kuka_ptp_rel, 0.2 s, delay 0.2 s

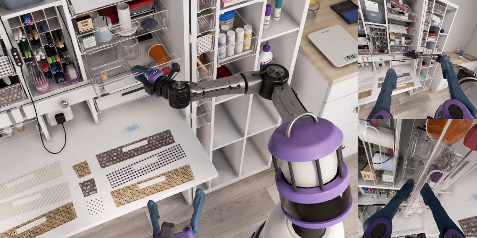R joints 82 58 -78 98 13 -67 -12, 684 -431 318, 88 -42 -22, -20 10 -97, 17. L joints 70 29 -6 134 -91 78 48, 328 99 546, 35 -93 -7, -85 -35 39, 100. Torso joints 168. Camera 128 528 1421, 25 -58 -78, -93 -36 -3

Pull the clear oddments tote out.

R: PTP_REL {A1 -0.18, A2 0.26, A3 0.12, A4 2.13, A5 -0.26, A6 -1.79, A7 0.50}
R: GRIP(20.7)
L: PTP_REL {A1 -0.01, A2 0.03, A3 0.08, A4 0.04, A5 0.06, A6 0.01, A7 0.02}
